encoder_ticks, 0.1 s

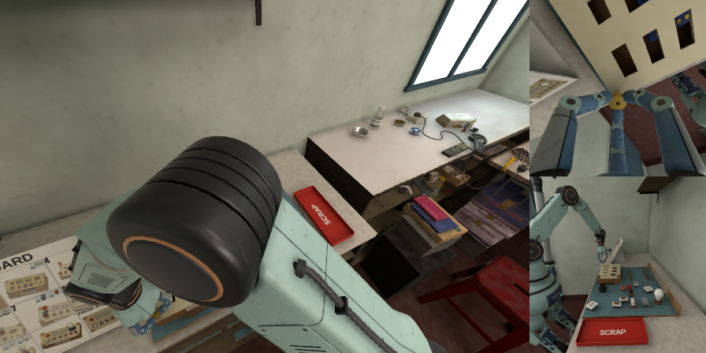R joints -53 33 103 -11 39 -155, 283 399 98, 0 0 -100, -81 -58 0, 19, tips 0 -18 145, 15 8 145, -15 8 145. Torso joints 260. Base. Camera 50 180 732, 67 -26 -70, -36 -93 0
1450,2420,3221,1924,2497,288,19,0,-18,145,15,8,145,-15,8,145,260,0,0,2048

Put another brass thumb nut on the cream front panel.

1452,2427,3219,1923,2492,287,4,0,-8,141,1,1,137,-1,2,138,260,0,0,2048
